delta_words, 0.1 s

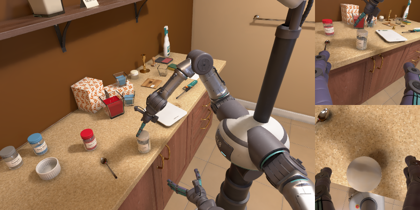R -107 597 682, -48 87 13, 21 -3 98, 83, tips 0 -49 96, 8 48 97, -8 48 97. L 53 562 392, -41 15 90, 91 -1 42, 83, tips 0 49 96, 8 -49 97, -8 -49 97. Camera 731, -3 57 82, 100 5 0

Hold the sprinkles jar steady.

R right 1 near 1 tipnear 2 cw 2 tipright 4 close 6t500505500i500496500m500496500 L left 16 down 12 away 35 tipnear 5 ccw 2 tipright 2 close 11t500493502i500505501m500505501
